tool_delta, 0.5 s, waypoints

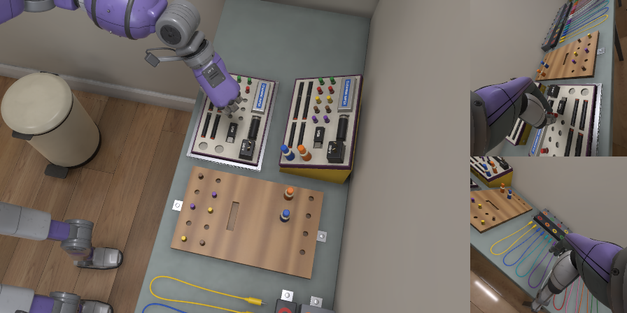R -215 785 -58, -10 99 0, 99 10 -7, 96, tips 15 -12 123, 21 106 124, 4 106 125, -13 107 122. L -35 846 463, 17 98 12, -57 0 82, 0, tips 15 -37 125, 16 -57 125, 7 -43 69, -10 -41 61. Base. Camera 914, -1 93 37, 100 2 0

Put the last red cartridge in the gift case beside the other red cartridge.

R500500500 L442551542499508500500t501492498i500506498m500499497r500499498
